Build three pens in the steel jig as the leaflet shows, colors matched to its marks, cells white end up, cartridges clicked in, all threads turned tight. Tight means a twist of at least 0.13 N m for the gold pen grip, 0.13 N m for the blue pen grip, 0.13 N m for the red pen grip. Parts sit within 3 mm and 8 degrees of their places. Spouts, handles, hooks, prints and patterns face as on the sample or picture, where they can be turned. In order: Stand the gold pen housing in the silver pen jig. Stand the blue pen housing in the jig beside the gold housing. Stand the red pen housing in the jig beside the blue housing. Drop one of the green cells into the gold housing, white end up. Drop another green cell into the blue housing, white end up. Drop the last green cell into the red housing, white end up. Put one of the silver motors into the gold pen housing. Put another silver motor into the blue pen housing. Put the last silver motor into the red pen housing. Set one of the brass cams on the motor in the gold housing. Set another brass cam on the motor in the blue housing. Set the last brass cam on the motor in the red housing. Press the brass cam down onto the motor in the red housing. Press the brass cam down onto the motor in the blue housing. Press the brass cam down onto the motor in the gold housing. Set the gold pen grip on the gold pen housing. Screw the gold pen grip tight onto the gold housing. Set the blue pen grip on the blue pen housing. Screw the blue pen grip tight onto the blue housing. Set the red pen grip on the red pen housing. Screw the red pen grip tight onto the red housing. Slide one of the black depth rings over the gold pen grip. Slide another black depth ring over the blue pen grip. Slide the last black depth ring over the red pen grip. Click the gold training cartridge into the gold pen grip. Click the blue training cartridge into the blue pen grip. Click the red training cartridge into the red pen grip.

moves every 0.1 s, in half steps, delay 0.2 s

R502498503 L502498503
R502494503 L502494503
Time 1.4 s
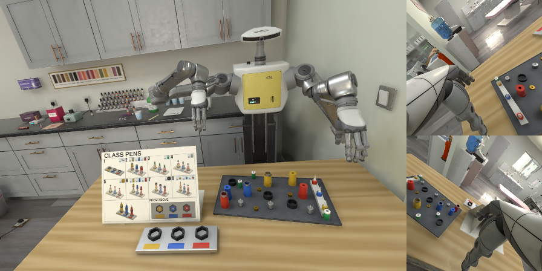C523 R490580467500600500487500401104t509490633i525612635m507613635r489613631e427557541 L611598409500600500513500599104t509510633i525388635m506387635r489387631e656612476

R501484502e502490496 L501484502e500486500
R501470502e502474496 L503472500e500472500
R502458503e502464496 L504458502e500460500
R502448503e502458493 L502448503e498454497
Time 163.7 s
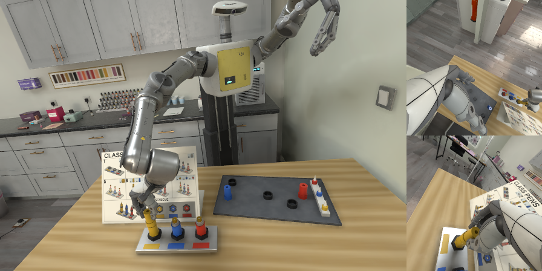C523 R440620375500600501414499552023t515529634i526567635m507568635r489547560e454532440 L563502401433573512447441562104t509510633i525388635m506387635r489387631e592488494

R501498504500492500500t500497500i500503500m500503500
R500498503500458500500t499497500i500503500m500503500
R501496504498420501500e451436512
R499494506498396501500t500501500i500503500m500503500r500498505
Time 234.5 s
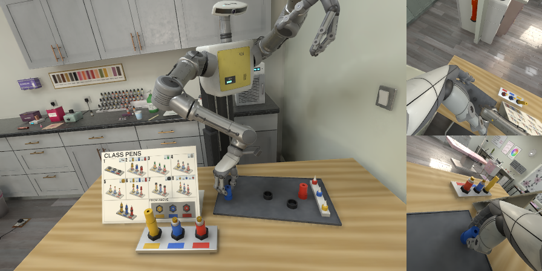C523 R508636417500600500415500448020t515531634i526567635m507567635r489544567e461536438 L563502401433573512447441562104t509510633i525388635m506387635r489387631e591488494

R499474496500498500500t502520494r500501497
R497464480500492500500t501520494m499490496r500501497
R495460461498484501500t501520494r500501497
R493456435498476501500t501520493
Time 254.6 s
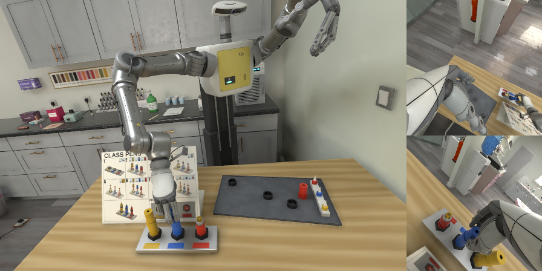C523 R461620374500600500517500401029t515528634i526573636m507573635r489544571e424512456 L563502401433573512447441562104t509510633i525388635m506387635r489387631e591488494

hold
hold
hold
hold
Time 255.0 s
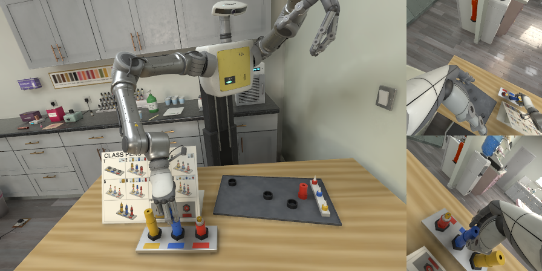C523 R461620374500600500516500401029t515528634i526573636m507573635r489544571e424512456 L563502401433573512447441562104t509510633i525388635m506387635r489387631e591488494

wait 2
R505498506498498501500t500501500i500498499
R505498506498494501500t501504500i500494499m500497500
R504496505500490500500t501505500i500494500m500496500
R501496504500492500500t500502500m500496500
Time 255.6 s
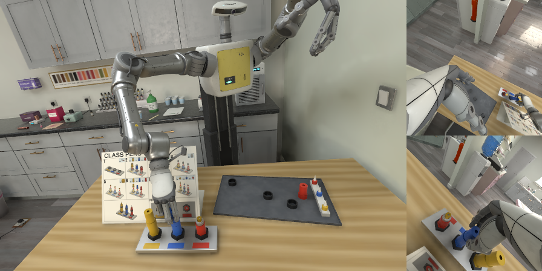C523 R461620374500600500518500402027t515529634i526571635m507572635r489544571e424512456 L563502401433573512447441562104t509510633i525388635m506387635r489387631e591488494

Rt500499500i499500500m500496500
Rt500502499i500498499m500501500
Rt501511498i499495499m500498499r500500499
Rt502519495i499492498m500495498r500500497
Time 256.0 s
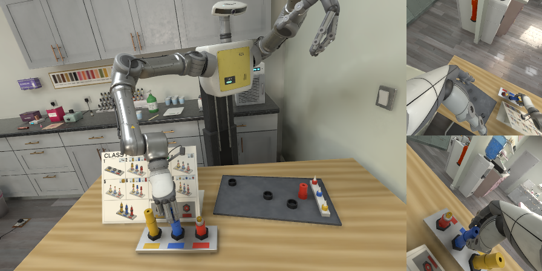C523 R461620374500600500522500402024t515529634i525568635m507569635r489544571e423513456 L563502401433573512447441562104t509510633i525388635m506387635r489387631e591488494

R504498505500502500500t502520494i498490497m500492497
R503498508500508500500t501518495m500491497r500500497
R503498508500516500500t501518494i498489496r500500497e524488482
R505498506501532502500t501519494r500500497e525492481
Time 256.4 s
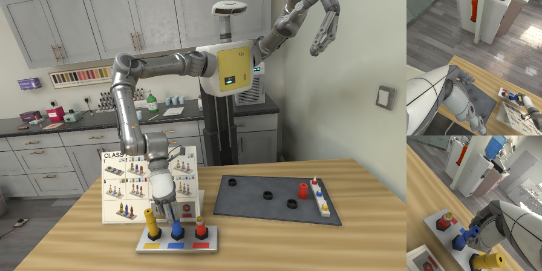C523 R461620374500600500519500402020t516532634i526568636m507569635r489544568e424513456 L563502401433573512447441562104t509510633i525388635m506387635r489387631e591488494

R504498505501544502500t502521493i498489496m499491496r500500497e516504488
R500496503498552501500t502521493r500501497
R500496503498558501500t502521493r500501497
R502496503501574502500t501521493i499488497r500501497
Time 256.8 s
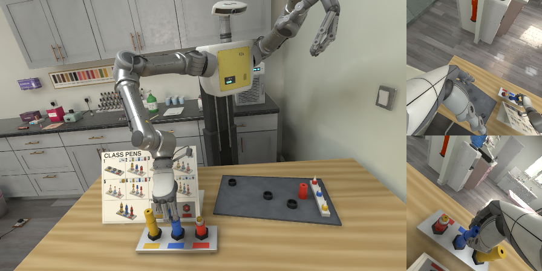C523 R461620374500600500491500400020t516532634i525567635m506568635r489544564e426511454 L563502401433573512447441562104t509510633i525388635m506387635r489387631e592488494

R502496503501592502500t501521494r500501498
R502496503500602503500t501521494
R502498503500602503500t501521493r500501499
R501498504501602502500t501521493
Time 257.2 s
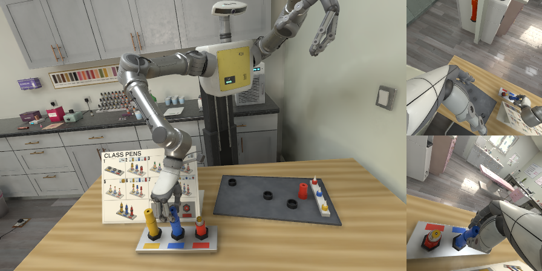C523 R461620374501600500435500424019t516532634i527567636m506568635r489546561e435515448 L563502401433573512447441562104t509510633i525388635m506387635r489387631e592488494

R502498506501602502500t501521493
R502498506501602502500t501521493
R502498506500602500500t501521493
R500498507502602499500t501521493
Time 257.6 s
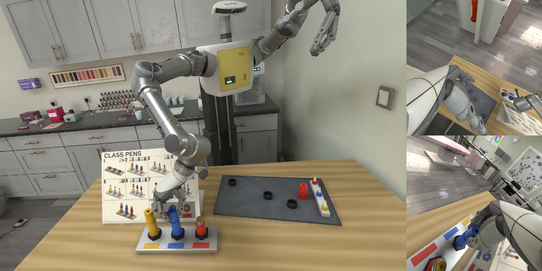C523 R461620374500600499401500488019t516532634i527567636m506568635r489546560e448523441 L563502401433573512447441562104t509510633i525388635m506387635r489387631e592488494

R500498507502594499500t501521493
R503498508500556500500t501521493
R503498508500520500500t501521493
Rt501521493
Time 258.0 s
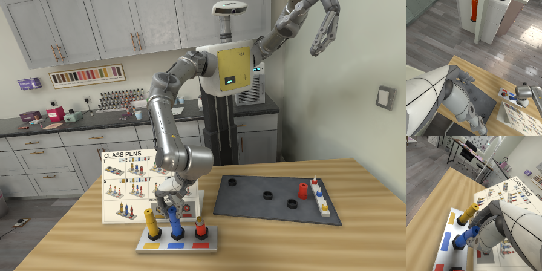C523 R461620374500600500412500548019t516532634i527567636m506568635r489546560e461534438 L563502401433573512447441561104t509510633i525388635m506387635r489387631e592488494

Rt501521493
Rt501521493
Rt500515496i498492498m500494498
R502498503500502500500t500504499i499498499m500498499
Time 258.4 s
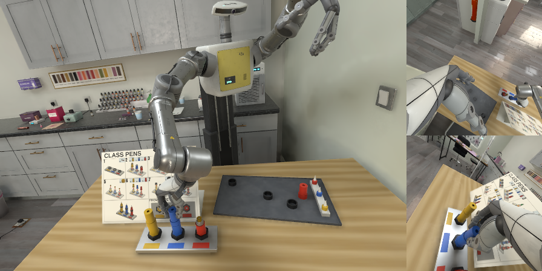C523 R461620374500600500413500549019t516532634i527567636m506568635r489546560e462534438 L563502401433573512447441562104t509510633i525388635m506387635r489387631e592488494

R501496504500504500500t500499500i500501500m500501500
R501498504500504500500
Ri500501500m500501500
Rt500499500i500501500
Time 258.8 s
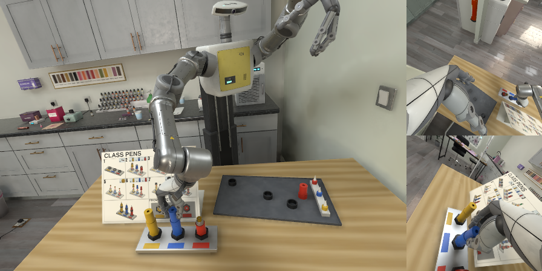C523 R461620374500600500414500550023t515530634i527568636m506570635r489546560e463535438 L563502401433573512447441562104t509510633i525388635m506387635r489387631e592488494

R499496506500490500500t500497500i500503500m500503500
R499496506500454500500t499496500i500504500m500504500
R501496504498418501500m500502500
R501494504498400501500t500499500i500503500r500498504e438440514
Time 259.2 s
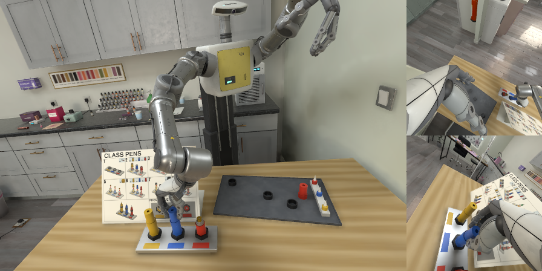C523 R461621374500600500405500530030t515527634i527572636m506574635r489546560e459532438 L563503401433573512447441561104t509510633i525388635m506387635r489387631e592488494

R501494504500396500500t500501500i499501500r500497507
R501494504502398499500r500497507
R502496503502398499500r500499506
R501498504500398500500r500500504
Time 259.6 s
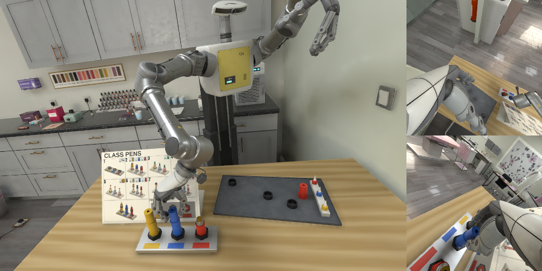C523 R461620374499600500406500466030t515527634i526574636m506573635r489543567e445520443 L563502402433573512447441562104t509510633i525388635m506387635r489387631e592488494

R501498504499398498500
R501496504499396498500
R500496503499400498500r500500501
R498496504499422498500
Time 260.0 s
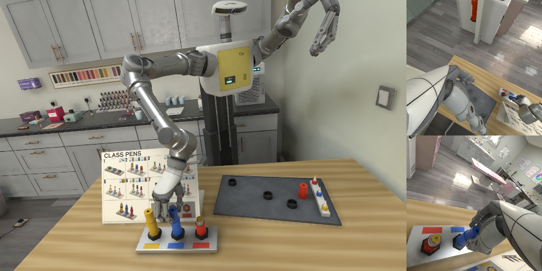C523 R461621374499600500455500411030t515528634i526574636m506573635r489543571e431513450 L563502401433573512447441562104t509510633i525388635m506387635r489387631e592488494

R497496502499442498500e487494510
R501496502500452497500
R503496500500454497500
R499494498499470498500m501500501
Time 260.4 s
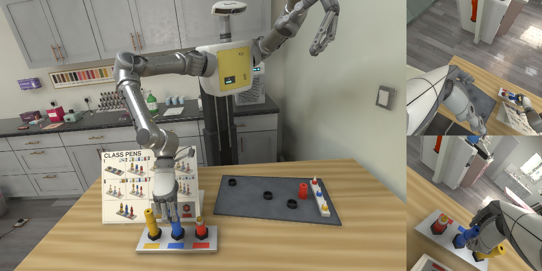C523 R462621375499600501503501400030t515528634i526574636m506573635r489543571e426511454 L563502401433573512447441562104t509510633i525388635m506387635r489387631e591488494

hold
R500496503499498498500
hold
hold
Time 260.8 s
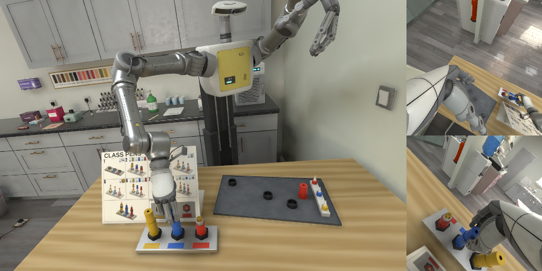C523 R461620374499600500517500402030t515528634i526574636m507573636r489543571e424512455 L562502401433573512447441562104t509510633i525388635m506387635r489387631e591488494

R504498505500496500500t500502500i500497500m500498500
R502498506500490500500t501505500i500494500m500494500
Rt501506500i500493500
R501496504t501505500i500493500m500494500
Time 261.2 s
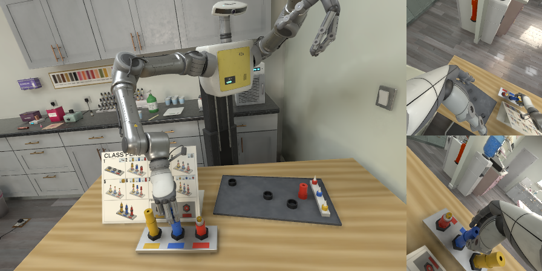C523 R461620374499600500521501402026t515529634i526571636m507571636r489543571e423513456 L563502401433573512447441562104t509510633i525388635m506387635r489387631e591488494

Rt500502499i500498499m500498499
Rt501510497i499495498m499494497r500500499
Rt502519494i498492497m499491496r500500497
Rt503524492i498489496m499489495
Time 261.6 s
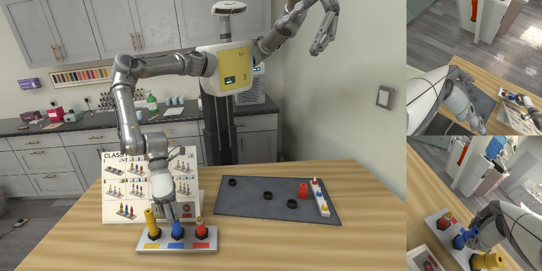C523 R461620374500600500522500402022t515530635i526567636m507569636r489543571e423513456 L563502401433573512447441562104t509510633i525388635m506387635r489387631e591488494

R503498508500506500500t502523493r500500497e519492485
R503498508500516500500t502522493m500489495r500500497e528480481
R505496506500530500500t502522493r500500497e525486483
R504496505500544500500t502522493r500500497e513504490
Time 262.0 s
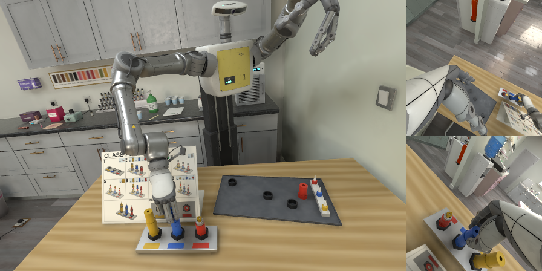C523 R461621374500600500517500401020t515532634i526567635m507568635r489543567e426510455 L563502402433573512447441562104t509510633i525388635m506387635r489387631e591488494

R501496504498550501500t502522493i498490497r500501497e507518492
R500496503500552503500t502522493r500501497
R500496503500570503500t502522493r500501497
R502496503501590502500t502522493r500501498
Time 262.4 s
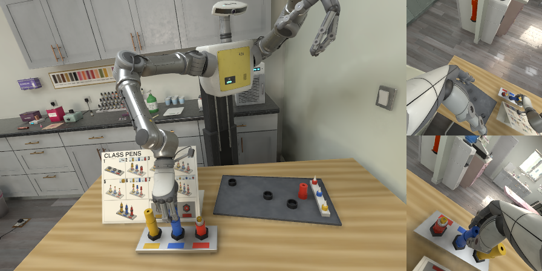C523 R461620374500600500483500401020t515532634i526567635m507568635r489544563e427512453 L563502401433573512447441562104t509510633i525388635m506387635r489387631e591488494

R502496503498600501500t502522493
R502496503500602503500t502522493r500502499
R502496503501602502500t502522493
R501496504501602502500t501522493
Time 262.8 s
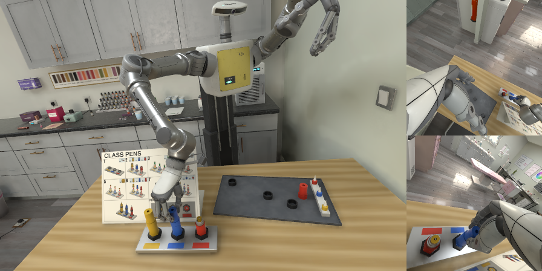C523 R461620374500600499425500434020t515532634i526567635m507568635r489545561e437516447 L563502401433573512447441562104t509510633i525388635m506387635r489387631e591488494

R499496506501602502500t501522493
R502496506501604502500t501522493
R502498506500604500500t501522493
R502498506500598500500t501522493e594564479
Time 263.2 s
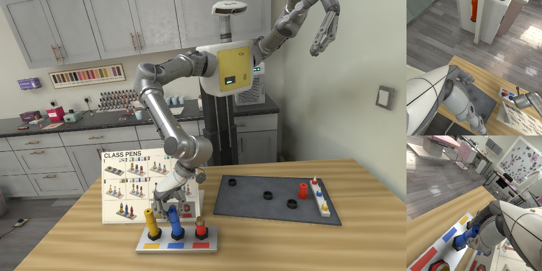C523 R461620374500600500400500502020t515532634i526567635m507568635r489546560e451525440 L563502401433573512447441562104t509510633i525388635m506387635r489387631e591488494

R502496506500564500500t501522493
Rt501522493
R500496507500504500500t501522493
Rt501522493
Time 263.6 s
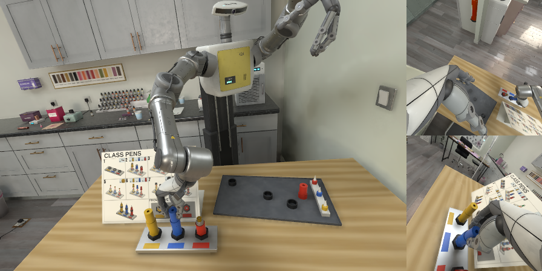C523 R461621374500600500412500548020t515532634i526567635m507568635r489546560e462533438 L563502401433573512447441561104t509510633i525388635m506387635r489387631e591488494

Rt501522493
Rt501518495i499492498m499492497
R501496504500502500500t500507498i500497499m500497499
R501496504500504500500t500499500i499500500m501500500
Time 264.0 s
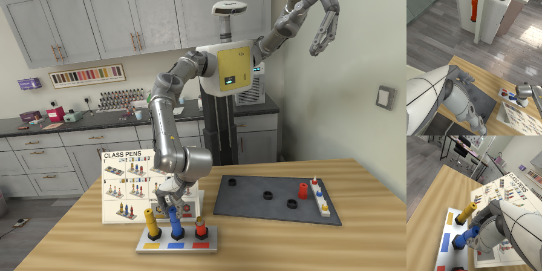C523 R461621374500600500412500548020t515532634i526567636m507568635r489546560e462533438 L563502401433573512447441562104t509510633i525388635m506387635r489387631e591488494

R501496504500504500500i500501500m501500500
Rt500499500m500501500
Ri500501500
R502496506500496500500t500498500i500503500m499503500
